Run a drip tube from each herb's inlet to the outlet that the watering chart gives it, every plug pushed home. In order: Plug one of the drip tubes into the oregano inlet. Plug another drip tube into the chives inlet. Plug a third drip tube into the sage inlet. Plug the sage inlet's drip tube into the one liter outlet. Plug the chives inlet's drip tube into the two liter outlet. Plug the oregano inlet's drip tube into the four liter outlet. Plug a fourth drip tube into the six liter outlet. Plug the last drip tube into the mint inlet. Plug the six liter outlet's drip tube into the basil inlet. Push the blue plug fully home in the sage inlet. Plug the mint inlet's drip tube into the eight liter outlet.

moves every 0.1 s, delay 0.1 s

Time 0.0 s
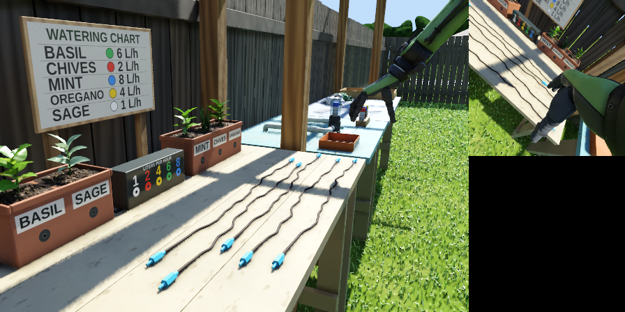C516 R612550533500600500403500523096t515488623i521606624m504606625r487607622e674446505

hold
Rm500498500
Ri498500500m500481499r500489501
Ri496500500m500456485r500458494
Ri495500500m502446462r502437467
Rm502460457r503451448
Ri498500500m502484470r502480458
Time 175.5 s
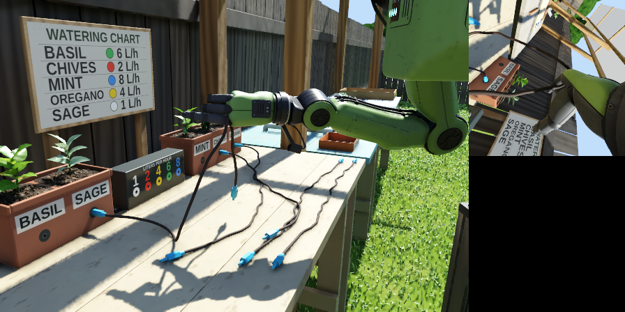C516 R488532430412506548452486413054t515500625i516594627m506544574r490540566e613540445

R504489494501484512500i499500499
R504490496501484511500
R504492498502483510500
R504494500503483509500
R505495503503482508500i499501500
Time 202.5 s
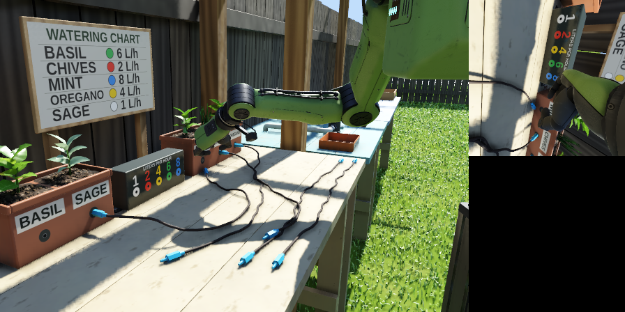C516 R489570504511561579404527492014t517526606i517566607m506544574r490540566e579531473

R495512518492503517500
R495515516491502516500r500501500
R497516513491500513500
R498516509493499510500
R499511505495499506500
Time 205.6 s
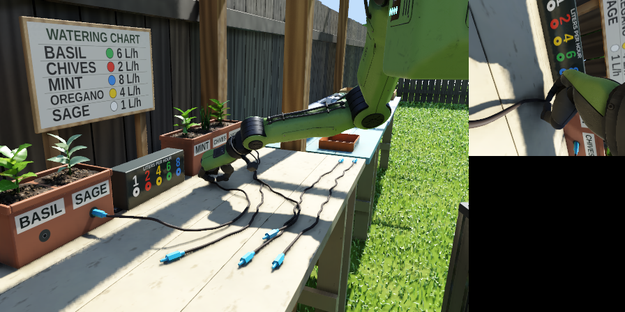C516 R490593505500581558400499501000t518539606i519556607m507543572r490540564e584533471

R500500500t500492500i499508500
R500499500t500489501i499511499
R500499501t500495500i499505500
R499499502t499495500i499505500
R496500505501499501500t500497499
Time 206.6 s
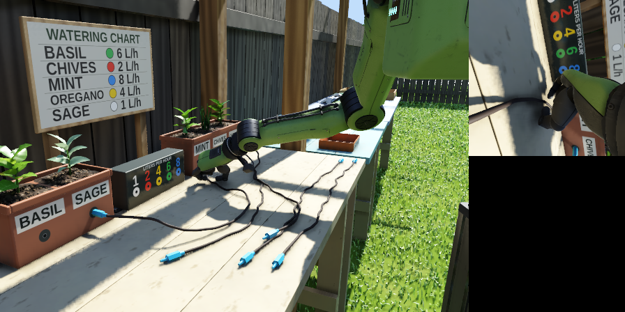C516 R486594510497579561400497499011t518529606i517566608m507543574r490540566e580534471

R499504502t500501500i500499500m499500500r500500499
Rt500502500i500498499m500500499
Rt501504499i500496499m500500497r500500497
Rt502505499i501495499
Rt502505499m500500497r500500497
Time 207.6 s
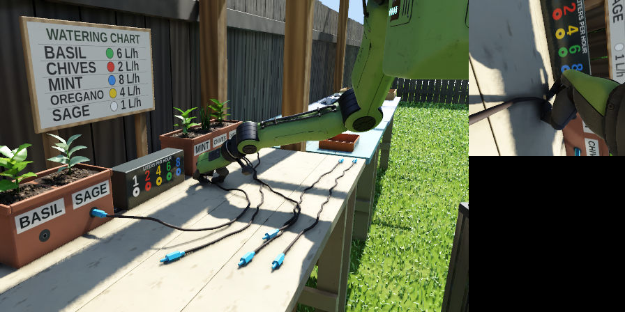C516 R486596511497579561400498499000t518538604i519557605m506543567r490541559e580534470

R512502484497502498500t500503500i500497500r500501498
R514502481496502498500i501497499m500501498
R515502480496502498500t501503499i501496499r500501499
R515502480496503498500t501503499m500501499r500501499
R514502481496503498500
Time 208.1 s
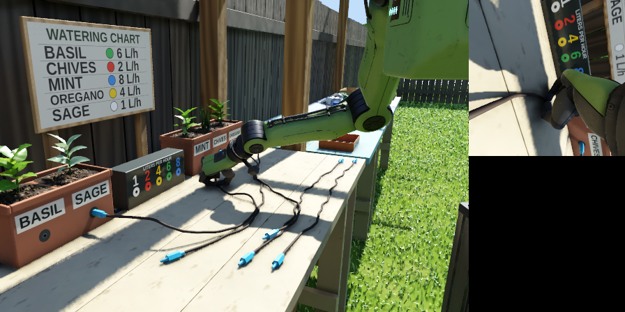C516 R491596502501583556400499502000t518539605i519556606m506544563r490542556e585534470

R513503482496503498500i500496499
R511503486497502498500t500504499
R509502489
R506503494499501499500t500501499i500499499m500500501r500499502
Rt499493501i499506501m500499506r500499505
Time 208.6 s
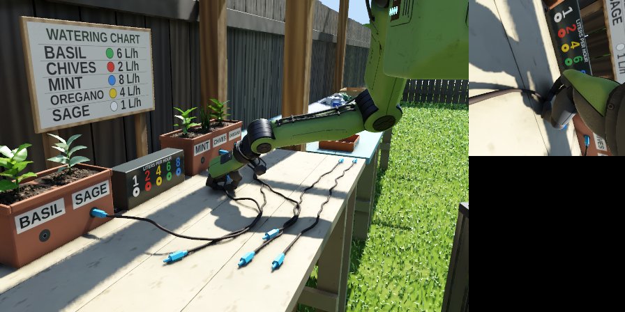C516 R497596494504586552400502505000t518540605i519555607m506545563r490543556e590534469

Rt499487502i498511501m500499507r500497509
Rt499488501i498512502r500498508
Rt500488501i498512502
Rt501492501i499509502m500500505
Rt501494501i499507502
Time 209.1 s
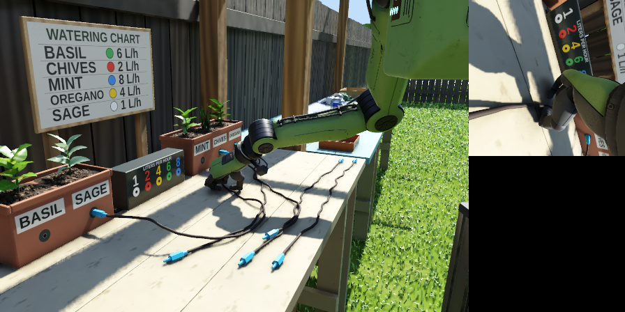C516 R498596494505586551400502506013t517527606i518566606m506544570r490540565e590534468

R500501501t500496501
R501494502501500500500t500502500i500499501m499500500
R501483505502500500500t500506499i500495500m500500497r500500497
R505472512505499500500t500508498i501492498
R510466518508498499500m500500497r500500497
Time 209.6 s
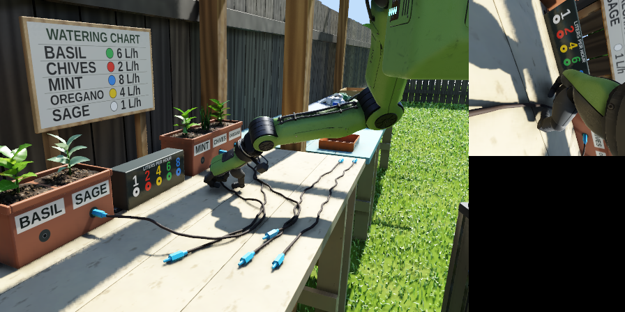C516 R498593495505585552400502506016t517525606i517568607m506543573r490540565e591532471

R506469526508499499500t500498501i499503501m500500502r500500503
R497478532507499501500i499505502
R492490533505499502500
R491499528503499502500m500500501
R494502518
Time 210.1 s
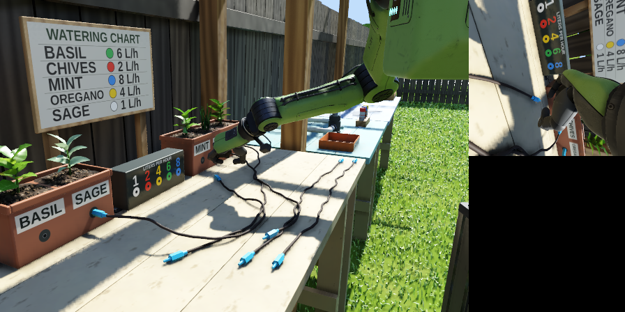C516 R499580509503578562400501504015t517526606i517568608m506543574r490540566e591518484

hold
hold
R499499500500500500500
hold
hold
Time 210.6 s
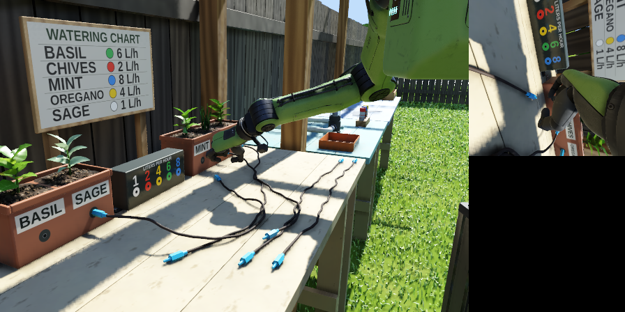C516 R497580513501577563400499503015t517526606i517568608m506543574r490540566e590518484

hold
R499500499
hold
hold
hold
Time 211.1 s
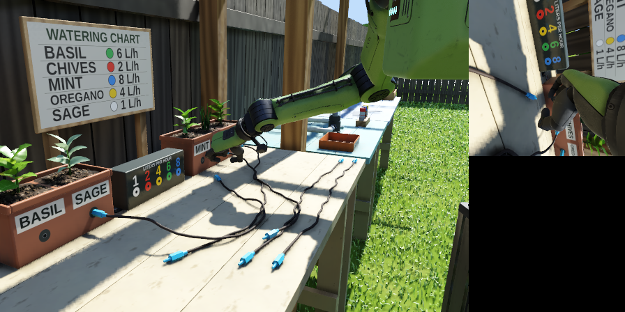C516 R497580513501577563400499503015t517526606i517568608m506543574r490540566e590518484

R500498500498505502500t500501499i500498499
R500495500495510504500t501504499i501496499m500500499r500500498
R500494499494514505500t500501500i500499500m500500501r500500499
R499494500494516506500m500500501r500500501
R499495500493517506500r500500501
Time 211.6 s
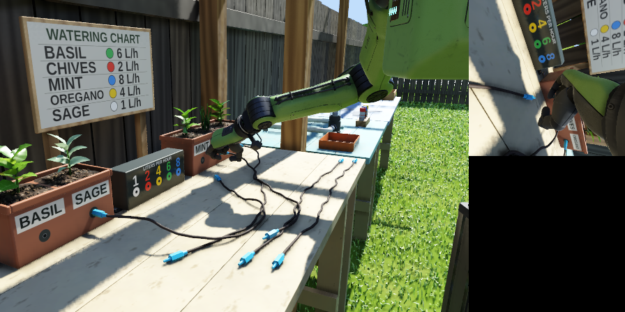C516 R497579513505581559401495516012t517528606i518566607m506543574r490540565e589518484

R499495500493517507500
R499495500494517507500
R499495500494517507500
R499496499494517507500
R499496499494517507500
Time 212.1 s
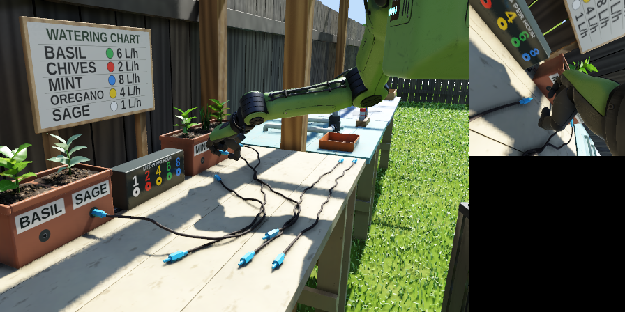C516 R497577512511589544414486549013t517527606i517567608m506543575r490540566e586521482

R500496500494517507500
R500497500495517507500
R500498500495516507500
R499498500495516507500
R499497500495517507500
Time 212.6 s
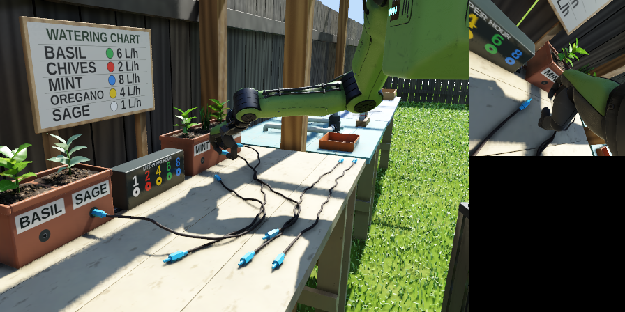C516 R497576512511594532433483572013t517527606i517567608m506543575r490540566e582524480

R499498500495517507500
R499498499495517507500
R500498499495517507500
R500498500496517507500
R500499500496517507500
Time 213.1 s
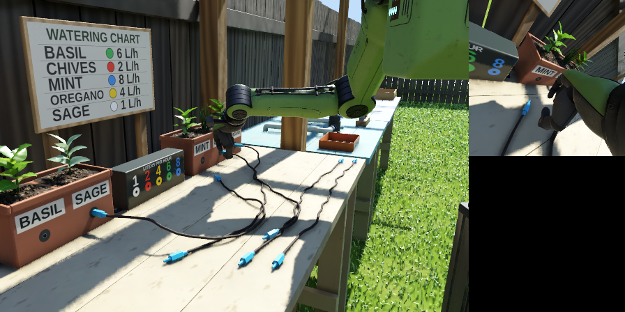C516 R496575511505598519464484592013t517527606i517567608m506543575r490540566e578527478

R499499500496518507500
R499499500496518507500
R500499499497517507500
R500499499497517507500
R499500500497518507500
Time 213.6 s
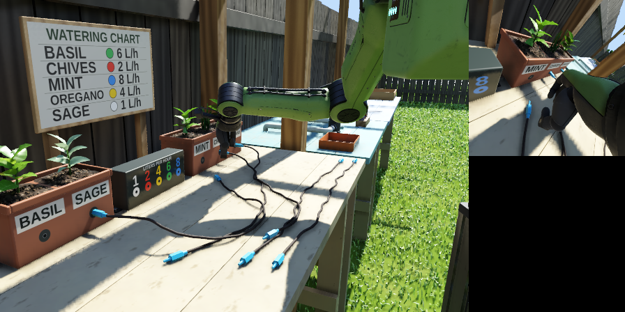C516 R495575510497599512497488599013t517527606i517567608m506543575r490540566e573530475

R499500500497518507500
R499500499497518506500
R500500499498518506500
R500500499498518506500
R500501499498518506500
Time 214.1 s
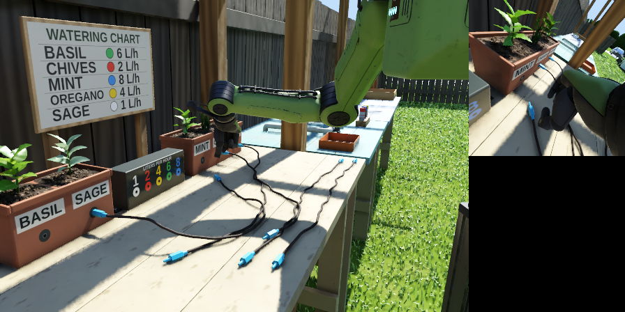C516 R494575510488599510531494595013t517527606i517567608m506543575r490540566e567532473

R499501499499518506500
R499501500499518506500
R499502499499518506500
R499502499499518506500
R499503499500518505500
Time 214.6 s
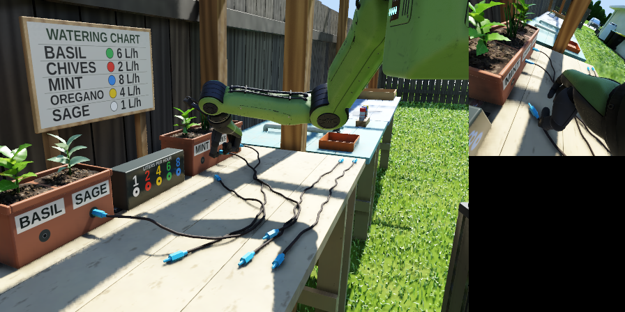C516 R493576510481597513561502579013t517527606i517567608m506543575r490540566e561533470

R499503499500518505500
R499505499500519505500
R499505500500519505500
R499507499500518504500
R499508499500516504500
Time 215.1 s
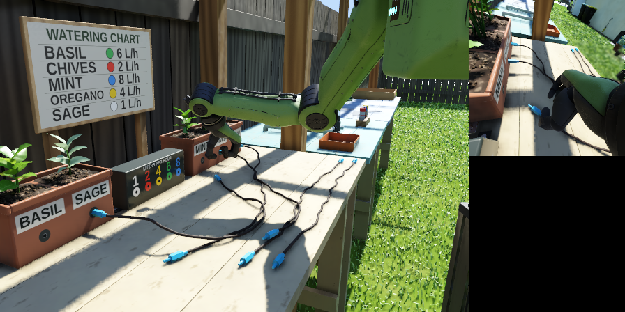C516 R493578510477595520584508554013t517527606i517567608m506543575r490540566e554533467

R499508499501513503500
R500507500501510502500
R500504500500506501500
hold
hold
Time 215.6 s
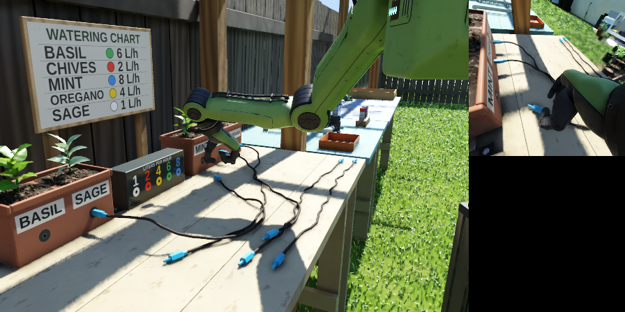C516 R492581510478594525592511538013t517527606i517567608m506543575r490540566e549533465

R501505500501496501500
R501511502501494502500
R500519504500497502500
R497523505499501503500
R496523503499504503500
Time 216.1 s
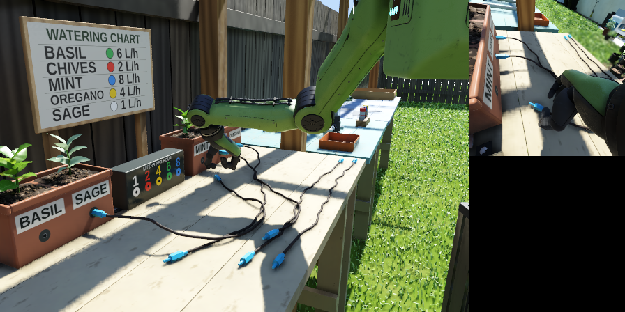C516 R492587511475594524590514542013t517527606i517567608m506543575r490540566e551534465

R496518502499504502500
R498514501499503501500
R499512500499502501500t500503500i500497500
R499508500t501504499i501496499m500500499r500500499
R500505500t500502500i500498500m500501500r500500499
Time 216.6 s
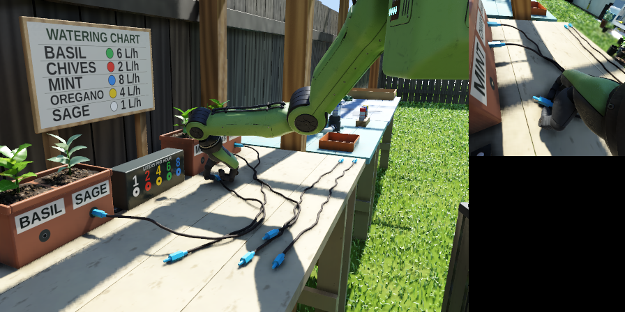C516 R491596512473593523591517536011t517528606i518565607m506543575r490540566e547534462

R500505500t500503500i500496501r500500501
Rr500500501
Rt500503500i500496501
Rt500503500i500496501
Rt500503500i500496500
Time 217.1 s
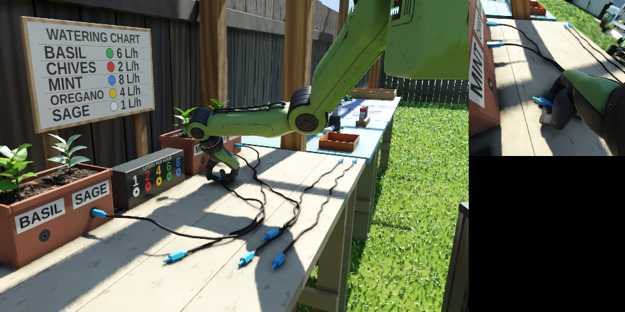C516 R492596512473593524592517536005t517533606i518561607m506544574r490540566e547534462

Rt500503500i500496500
Rt501503498i501496498m500500499r500500499
Rt502512493i503487493m500500497r500500497
Rt503520486i504480486
Rt503523485i503480486m500500497r500500497
